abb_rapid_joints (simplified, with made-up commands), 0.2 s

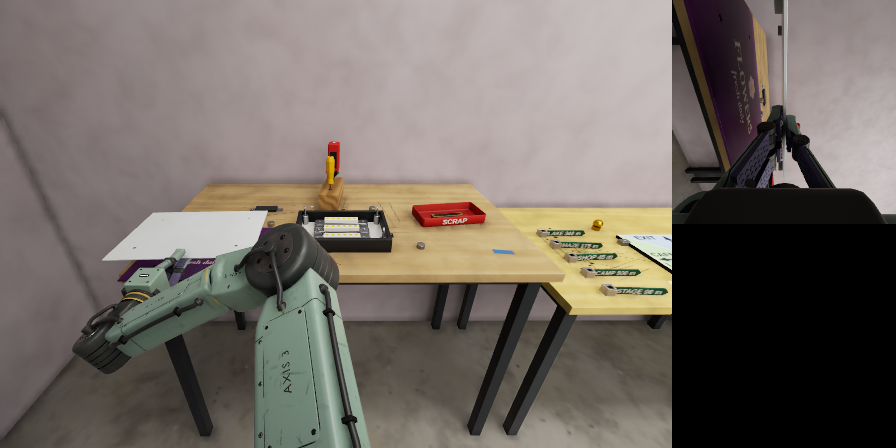R joints -3 108 -119 97 18 -93 30, 847 356 102, 100 -4 2, -2 0 100, 3. Torso joints 617. Base. Camera 247 -1 513, 88 -1 -48, -1 -100 0
MoveAbsJ [-3.0,107.9,-119.2,97.0,17.5,-93.3,29.9], v10, fine, tool0;
g_MoveTo 2.6;
Set_torso [616.7];
Set_base [0.0,0.0,0.0];

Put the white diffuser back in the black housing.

MoveAbsJ [1.3,107.0,-118.1,99.2,14.0,-93.0,29.4], v150, fine, tool0;
g_MoveTo 0.0;
